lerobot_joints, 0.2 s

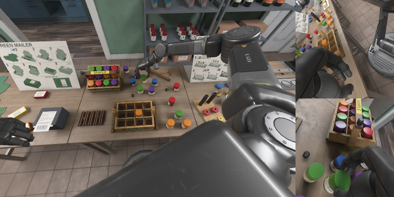R joints 89 51 -113 82 116 -32 -37, 538 -246 936, 2 1 -100, 62 78 2, 34, tips 15 21 124, 25 70 126, 6 70 126, -10 40 58, -21 40 53. L joints 114 75 -122 104 -48 77 91, 333 319 1048, 0 0 -100, 33 94 0, 10, tips 15 -34 125, 24 -60 125, 6 -59 125, -10 -40 66, -21 -39 59. Torso joints 379. Base. Head -27 56. Camera 55 -33 1459, 50 -25 -83, -45 -89 0
{"right_j1.pos": 89.2, "right_j2.pos": 50.8, "right_j3.pos": -112.7, "right_j4.pos": 82.3, "right_j5.pos": 115.8, "right_j6.pos": -32.4, "right_j7.pos": -36.6, "right_grip.pos": 35, "right_thumb_x.pos": 15.1, "right_thumb_y.pos": 21.3, "right_thumb_z.pos": 124.3, "right_index_x.pos": 24.5, "right_index_y.pos": 70.0, "right_index_z.pos": 125.5, "right_middle_x.pos": 6.2, "right_middle_y.pos": 70.5, "right_middle_z.pos": 125.6, "right_ring_x.pos": -9.8, "right_ring_y.pos": 40.5, "right_ring_z.pos": 57.9, "right_little_x.pos": -21.4, "right_little_y.pos": 40.4, "right_little_z.pos": 52.6, "left_j1.pos": 114.1, "left_j2.pos": 74.7, "left_j3.pos": -121.7, "left_j4.pos": 104.5, "left_j5.pos": -48.2, "left_j6.pos": 77.3, "left_j7.pos": 90.6, "left_grip.pos": 11, "left_thumb_x.pos": 15.0, "left_thumb_y.pos": -33.8, "left_thumb_z.pos": 124.6, "left_index_x.pos": 24.0, "left_index_y.pos": -59.5, "left_index_z.pos": 125.0, "left_middle_x.pos": 6.1, "left_middle_y.pos": -59.0, "left_middle_z.pos": 125.3, "left_ring_x.pos": -9.9, "left_ring_y.pos": -40.4, "left_ring_z.pos": 65.9, "left_little_x.pos": -21.5, "left_little_y.pos": -39.2, "left_little_z.pos": 59.4, "t1.pos": 378.8, "forward.pos": 0.0, "left.pos": 0.0, "turn_left.pos": 0.0, "pan.pos": -27.0, "tilt.pos": 56.0}

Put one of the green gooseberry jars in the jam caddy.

{"right_j1.pos": 98.7, "right_j2.pos": 49.6, "right_j3.pos": -126.1, "right_j4.pos": 91.6, "right_j5.pos": 98.2, "right_j6.pos": -22.3, "right_j7.pos": -4.6, "right_grip.pos": 20, "right_thumb_x.pos": 17.0, "right_thumb_y.pos": 40.0, "right_thumb_z.pos": 120.3, "right_index_x.pos": 23.1, "right_index_y.pos": 60.2, "right_index_z.pos": 123.5, "right_middle_x.pos": 6.0, "right_middle_y.pos": 61.6, "right_middle_z.pos": 122.6, "right_ring_x.pos": -9.9, "right_ring_y.pos": 40.9, "right_ring_z.pos": 57.3, "right_little_x.pos": -21.4, "right_little_y.pos": 41.4, "right_little_z.pos": 51.6, "left_j1.pos": 114.0, "left_j2.pos": 74.7, "left_j3.pos": -121.8, "left_j4.pos": 104.4, "left_j5.pos": -48.2, "left_j6.pos": 77.2, "left_j7.pos": 90.5, "left_grip.pos": 11, "left_thumb_x.pos": 15.0, "left_thumb_y.pos": -34.7, "left_thumb_z.pos": 124.5, "left_index_x.pos": 24.0, "left_index_y.pos": -59.6, "left_index_z.pos": 125.0, "left_middle_x.pos": 6.1, "left_middle_y.pos": -58.9, "left_middle_z.pos": 125.3, "left_ring_x.pos": -9.9, "left_ring_y.pos": -40.3, "left_ring_z.pos": 65.8, "left_little_x.pos": -21.3, "left_little_y.pos": -39.2, "left_little_z.pos": 59.3, "t1.pos": 379.7, "forward.pos": 0.1, "left.pos": 0.0, "turn_left.pos": 0.0, "pan.pos": -27.0, "tilt.pos": 55.9}
